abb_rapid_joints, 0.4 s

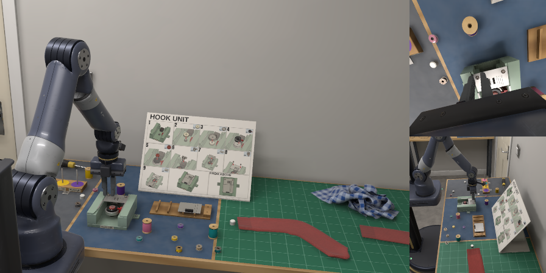R joints 13 37 102 0 40 165, 442 -91 65, 1 0 -100, 3 -100 0, 15. Torso joints 547. Base. Camera -907 -490 814, 93 6 -36, 8 -99 6
MoveAbsJ [13.4,36.7,102.4,-0.2,40.4,165.1], vmax, fine, tool0;
g_MoveTo 15.4;
Set_torso [547.2];
Set_base [0.0,0.0,0.0];

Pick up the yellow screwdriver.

MoveAbsJ [12.2,33.5,100.6,-0.3,45.5,164.8], vmax, fine, tool0;
g_MoveTo 45.6;
Set_base [0.1,0.1,0.0];
